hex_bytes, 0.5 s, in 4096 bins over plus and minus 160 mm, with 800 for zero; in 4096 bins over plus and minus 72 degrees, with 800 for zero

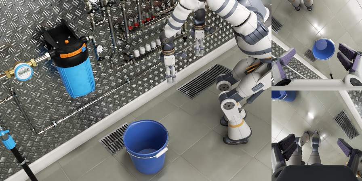R 284 860 1371, 1 100 0, 11 0 99, 120. L 97 838 1107, 9 100 -1, -11 0 -99, 120. Camera 1498, -7 64 77, 99 12 0

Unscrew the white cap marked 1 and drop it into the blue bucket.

8047FFA3380080080000080B803AED801858800000
